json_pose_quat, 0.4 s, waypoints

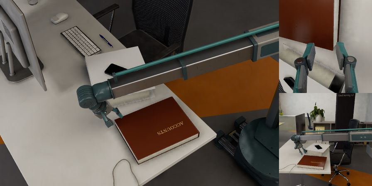R 858 -346 813, -46 8 -88, 87 -14 -47, 39. Base. Camera 1345 568 2112, -38 -55 -74, -81 59 -3
{"arm": {"position": [0.858, -0.346, 0.813], "rotation": [0.185, -0.738, -0.629, 0.157], "gripper": 0.039}, "base": [0.000, 0.000, 0.000]}

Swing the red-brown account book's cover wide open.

{"arm": {"position": [0.844, -0.344, 0.787], "rotation": [0.183, -0.736, -0.634, 0.152]}, "base": [0.000, 0.001, 0.000]}
